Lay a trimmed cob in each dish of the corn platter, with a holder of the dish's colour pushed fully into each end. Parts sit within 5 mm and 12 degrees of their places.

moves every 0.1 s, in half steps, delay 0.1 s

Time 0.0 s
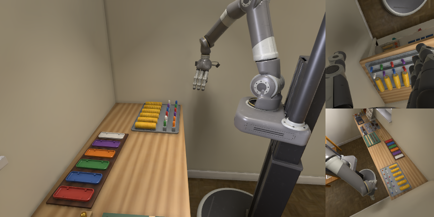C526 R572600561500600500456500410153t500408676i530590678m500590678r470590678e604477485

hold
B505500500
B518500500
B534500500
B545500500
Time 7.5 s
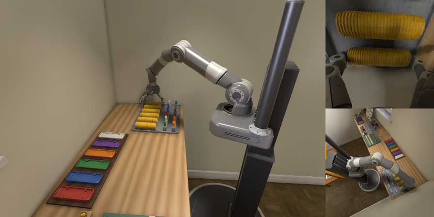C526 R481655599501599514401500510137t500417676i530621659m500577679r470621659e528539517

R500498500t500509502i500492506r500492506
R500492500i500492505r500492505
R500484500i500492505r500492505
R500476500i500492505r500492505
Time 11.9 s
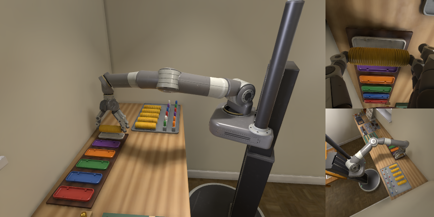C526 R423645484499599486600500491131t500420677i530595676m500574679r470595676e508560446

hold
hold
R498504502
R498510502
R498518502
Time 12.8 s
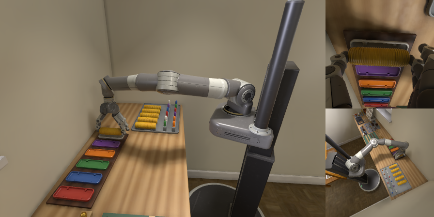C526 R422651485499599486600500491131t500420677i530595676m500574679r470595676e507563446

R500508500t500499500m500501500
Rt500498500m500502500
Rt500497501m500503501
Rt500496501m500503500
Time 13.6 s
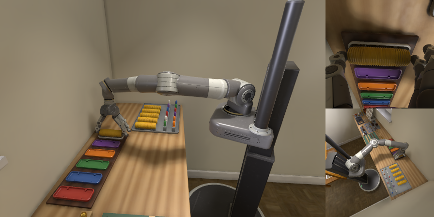C526 R422653485499599486600500490153t500411677i530607670m500587679r470607670e507565446

R500492500i500511491r500511491
R502480502e502496496
R502464502i500504497r500504497
R506452506
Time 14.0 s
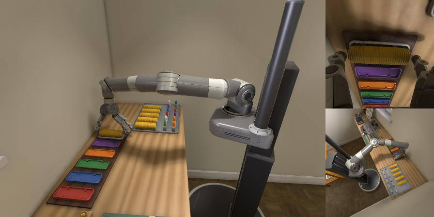C526 R422651485499599486600500490153t500409676i530622659m500588678r470622659e507564446

R533446527t500499500
R565452551
R577462574502500500500
R576472592504500498500
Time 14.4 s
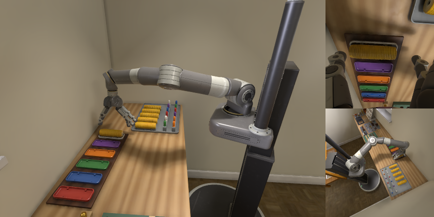C526 R429640491498599486600500490153t500408676i530625657m500588678r470625657e510554444

R574478602504500496500e506470522
R572482605506500498500
R568488607506500498500
R566490609506500498500
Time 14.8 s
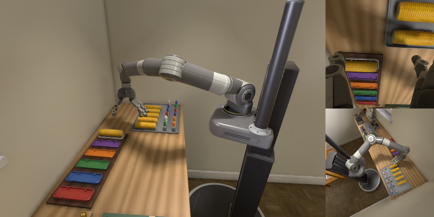C526 R446635512498599490600501490153t500408676i530624657m500588678r470624657e512546448

R564494609
R560494609504500498500
R560496609506502498500e495502556
R560500611506502498500e495508558
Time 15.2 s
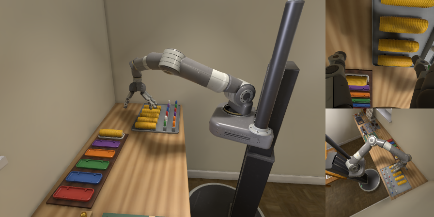C526 R460633537499600493600500491153t500408676i530624657m500588678r470624657e512542460

R558504611506500498500
R554508613506500500500
R550514611506500500500
R544518603506500500500
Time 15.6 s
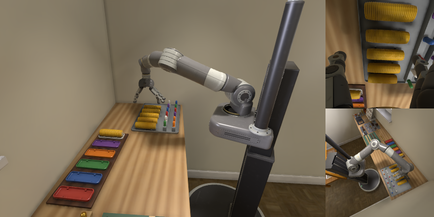C526 R473634562500600497600500490153t500408676i530624657m500588678r470624657e511544476

R532526583
R519532560
R507532532504500500500
R502524508
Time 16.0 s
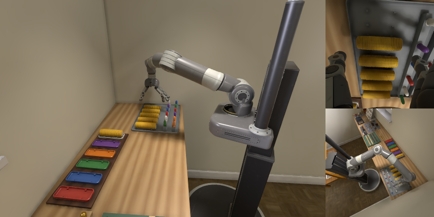C526 R480640581500600498600500490153t500408676i530624657m500588678r470624657e511549491

R498512496
hold
R500500500
hold
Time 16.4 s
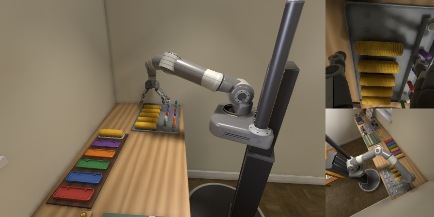C526 R480643582500600500600500490153t500408676i530624657m500588678r470624657e511550491

R500502498
R500508500e494514498
R500518500e494516500
R500530500
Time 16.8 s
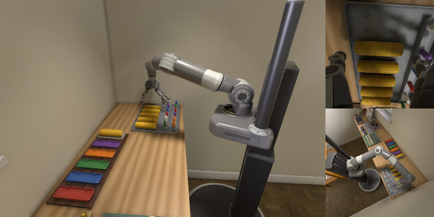C526 R480644582500600500600500490153t500408676i530624657m500588678r470624657e510552491

R500538500
R500540500
R498536500t500503500m500496500
R500526500t500511500m500488500
